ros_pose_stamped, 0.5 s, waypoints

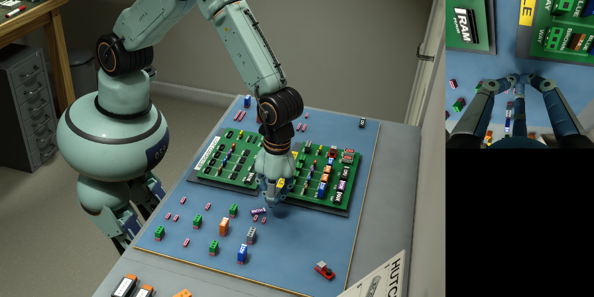R 466 -217 905, -1 0 -100, 92 -38 -1, 0, tips 0 -7 147, 6 4 147, -6 4 147. Base. Camera 677 -1129 1684, -29 78 -56, 94 35 1
pose: {position: {x: 0.4664, y: -0.2172, z: 0.9048}, orientation: {x: -0.832, y: -0.555, z: 0.002, w: 0.003}}
gripper: {position: 0.0000}
thumb: {thumb_x: 0.0000, thumb_y: -0.0071, thumb_z: 0.1474}
index: {index_x: 0.0064, index_y: 0.0039, index_z: 0.1470}
middle: {middle_x: -0.0065, middle_y: 0.0037, middle_z: 0.1473}
base: {forward: 0.0000, left: 0.0000, turn_left: 0.000}

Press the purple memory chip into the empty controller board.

pose: {position: {x: 0.4660, y: -0.2175, z: 0.9011}, orientation: {x: -0.833, y: -0.553, z: 0.002, w: 0.000}}
thumb: {thumb_x: 0.0000, thumb_y: -0.0022, thumb_z: 0.1451}
index: {index_x: 0.0012, index_y: 0.0008, index_z: 0.1435}
middle: {middle_x: -0.0015, middle_y: 0.0007, middle_z: 0.1444}
base: {forward: -0.0001, left: -0.0001, turn_left: 0.000}
